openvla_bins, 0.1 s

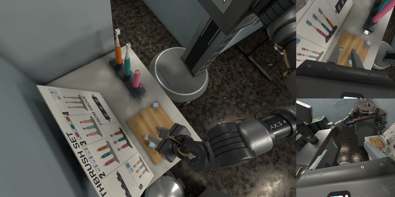R 50 -572 442, 64 75 19, -69 66 -28, 110. L 27 128 601, -55 -9 83, 63 -70 34, 34. Base. Camera 1500, 12 -34 -93

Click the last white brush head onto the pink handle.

128 128 128 128 128 128 255 129 138 135 128 128 128 79 128 128 128
